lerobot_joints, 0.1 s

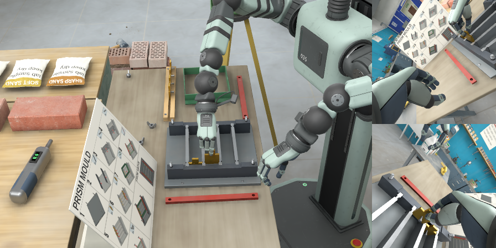R joints 119 -2 44 79 8 -15 -51, 544 116 96, 2 6 -100, 46 89 6, 0, tips 13 34 105, 13 47 106, 6 38 52, -8 36 47. L joints 168 57 8 122 36 -2 -51, 467 330 148, 1 0 -100, -98 19 -1, 22, tips 13 -22 105, 17 -57 105, 3 -56 105, -11 -57 102. Torso joints 720. Base. Camera 996 1094 1065, -28 -73 -63, -92 40 -5
{"right_j1.pos": 118.8, "right_j2.pos": -2.4, "right_j3.pos": 43.9, "right_j4.pos": 79.4, "right_j5.pos": 8.0, "right_j6.pos": -15.2, "right_j7.pos": -50.8, "right_grip.pos": 0, "right_thumb_x.pos": 12.8, "right_thumb_y.pos": 33.8, "right_thumb_z.pos": 104.8, "right_index_x.pos": 13.4, "right_index_y.pos": 47.3, "right_index_z.pos": 105.6, "right_middle_x.pos": 5.6, "right_middle_y.pos": 37.8, "right_middle_z.pos": 52.5, "right_ring_x.pos": -8.4, "right_ring_y.pos": 36.3, "right_ring_z.pos": 47.0, "left_j1.pos": 168.3, "left_j2.pos": 56.8, "left_j3.pos": 8.0, "left_j4.pos": 121.6, "left_j5.pos": 35.8, "left_j6.pos": -1.9, "left_j7.pos": -51.0, "left_grip.pos": 27, "left_thumb_x.pos": 12.6, "left_thumb_y.pos": -22.3, "left_thumb_z.pos": 104.6, "left_index_x.pos": 17.4, "left_index_y.pos": -56.8, "left_index_z.pos": 105.4, "left_middle_x.pos": 3.4, "left_middle_y.pos": -56.4, "left_middle_z.pos": 105.4, "left_ring_x.pos": -10.8, "left_ring_y.pos": -57.2, "left_ring_z.pos": 102.2, "t1.pos": 720.3, "forward.pos": 0.0, "left.pos": 0.0, "turn_left.pos": 0.0}

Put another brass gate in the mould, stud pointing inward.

{"right_j1.pos": 117.0, "right_j2.pos": -2.8, "right_j3.pos": 43.0, "right_j4.pos": 78.9, "right_j5.pos": 6.9, "right_j6.pos": -14.7, "right_j7.pos": -52.1, "right_grip.pos": 0, "right_thumb_x.pos": 15.2, "right_thumb_y.pos": 45.9, "right_thumb_z.pos": 100.6, "right_index_x.pos": 15.4, "right_index_y.pos": 34.5, "right_index_z.pos": 100.7, "right_middle_x.pos": 5.6, "right_middle_y.pos": 37.7, "right_middle_z.pos": 52.3, "right_ring_x.pos": -8.4, "right_ring_y.pos": 36.4, "right_ring_z.pos": 47.0, "left_j1.pos": 168.3, "left_j2.pos": 56.8, "left_j3.pos": 8.0, "left_j4.pos": 121.6, "left_j5.pos": 35.8, "left_j6.pos": -1.9, "left_j7.pos": -51.0, "left_grip.pos": 27, "left_thumb_x.pos": 12.4, "left_thumb_y.pos": -22.3, "left_thumb_z.pos": 104.6, "left_index_x.pos": 17.5, "left_index_y.pos": -56.8, "left_index_z.pos": 105.4, "left_middle_x.pos": 3.2, "left_middle_y.pos": -56.0, "left_middle_z.pos": 105.4, "left_ring_x.pos": -10.8, "left_ring_y.pos": -57.1, "left_ring_z.pos": 102.2, "t1.pos": 720.3, "forward.pos": 0.0, "left.pos": 0.0, "turn_left.pos": 0.0}
